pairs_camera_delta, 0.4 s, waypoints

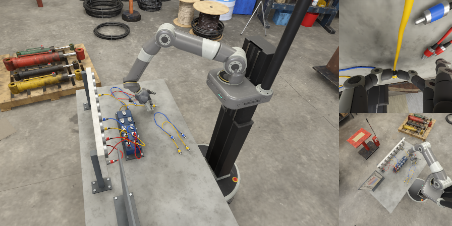R -125 -52 1661, 43 50 75, -13 -79 60, 8, tips 0 -18 158, 30 109 170, 0 13 160, -30 107 170. Base. Camera 1989, 8 -72 -69

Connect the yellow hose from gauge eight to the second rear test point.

position x=+5 y=-36 z=-35 rotation rx=+0.0 ry=+0.1 rz=-0.1 grip=-8 thumb thumb_x=+0 thumb_y=+10 thumb_z=-6 index index_x=+0 index_y=-1 index_z=+1 middle middle_x=+0 middle_y=-13 middle_z=-6 ring ring_x=+0 ring_y=-8 ring_z=+5 | base forward=+0 left=+0 turn_left=+0.0
